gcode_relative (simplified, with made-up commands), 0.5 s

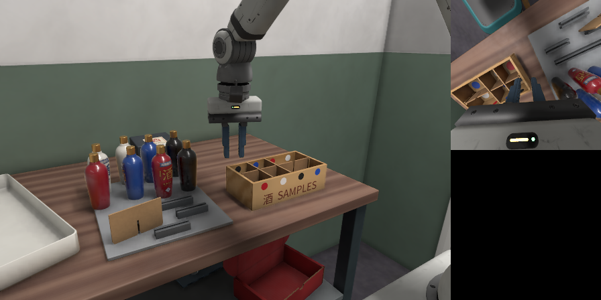R 553 66 125, 0 -1 -100, 40 92 0, 22. Base. Camera -11 407 363, 82 -46 -33, -49 -87 0

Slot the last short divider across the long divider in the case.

G91 G1 X-16.3 Y117.1 Z-1.5 A0.2 B0.0 C-35.9 S22.0
